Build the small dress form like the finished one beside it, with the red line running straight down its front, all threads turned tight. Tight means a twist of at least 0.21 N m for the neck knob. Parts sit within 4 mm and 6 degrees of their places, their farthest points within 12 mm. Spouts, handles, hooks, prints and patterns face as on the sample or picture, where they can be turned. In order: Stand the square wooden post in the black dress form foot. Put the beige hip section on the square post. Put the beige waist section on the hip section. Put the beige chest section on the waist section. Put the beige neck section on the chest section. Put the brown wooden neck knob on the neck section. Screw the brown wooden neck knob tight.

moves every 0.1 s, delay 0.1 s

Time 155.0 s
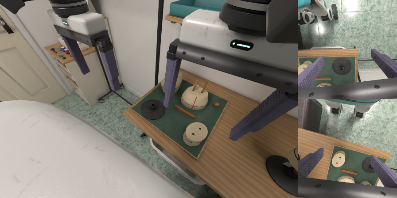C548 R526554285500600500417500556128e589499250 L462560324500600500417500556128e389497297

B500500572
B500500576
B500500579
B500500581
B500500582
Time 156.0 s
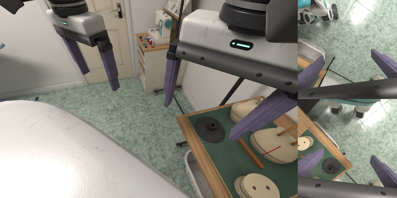C548 R526554285500600500417500556128e589499250 L462560324500600500417500556128e388497296

B500500579
B500500577
B500500574
B500500570
B500500566
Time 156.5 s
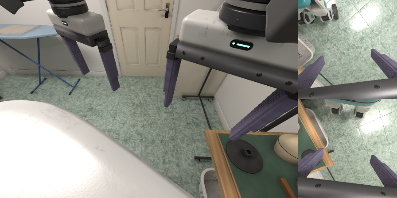C548 R526554285500600500417500556128e590499247 L462560324501600500417500556128e391497299

B500500561
B500500556
B500500551
B500500545
B500500539
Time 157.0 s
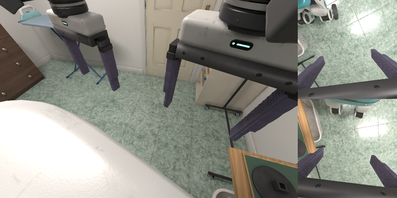C548 R526554285500600500417500556128e589499249 L462560324500600500417500556128e390497298

B500500532
L501500501 B500500526
R501500500 B500500519
B500500512
hold
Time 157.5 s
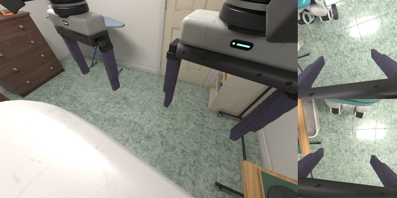C548 R526554285500600500417500556128e590499247 L462560324500600500417500556128e391497299

B506500501
B516500500
L502500501 B529500500
L502501502 B541500500
B550500500
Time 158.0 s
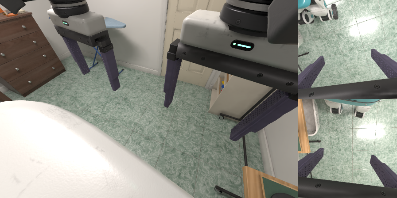C548 R526554285500600500417500556128e592499250 L463560324500600500417500556128e393497302

B557500500
B561500500
B563500501
B563500501
B560500500
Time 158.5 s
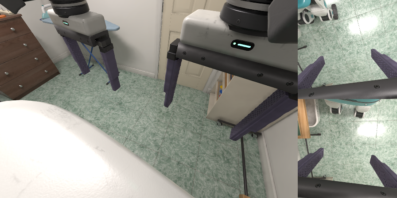C548 R526554285500600500417500556128e590499247 L462560324500600500417500556128e391497299

B553500500
B545500500
B535500500
B524500500
B511500500
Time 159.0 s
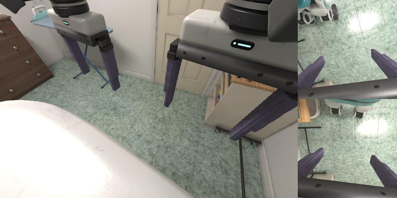C548 R526554285500600500417500556128e590499247 L462560324500600500417500556128e391497299

B502500498
B499500492
B499500484
B500500476
L501500501 B501500469
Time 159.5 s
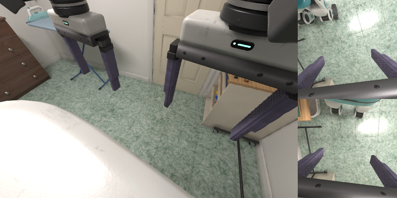C548 R526554285500600500417500556128e590499246 L462560324500600500417500556128e392497300

B501500462
R501500500 L501500500 B500500455
B500500448
R501500499 B500500443
B500500438
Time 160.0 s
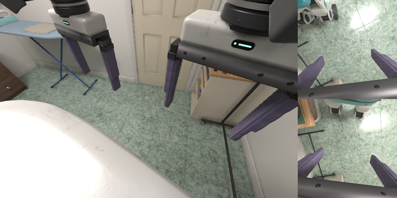C548 R526554285500600500417500556128e590499247 L463560324500600500417500556128e392496300

B500500433
B500500428
L501500500 B500500424
B500500422
B500500420
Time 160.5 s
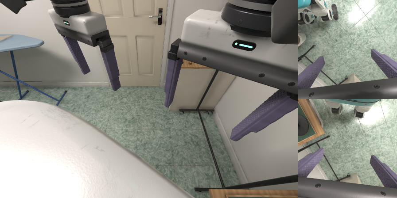C548 R527554284500600500417500556128e591499244 L463560324500600500417500556128e395496302

B500500418
B500500417
B500500417
B500500418
B500500419
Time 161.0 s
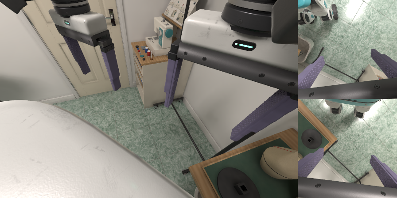C548 R526554284500600500417500556128e591499244 L463560324500600500417500556128e395496303

B500500421
B500500423
B500500427
B500500431
B500500436
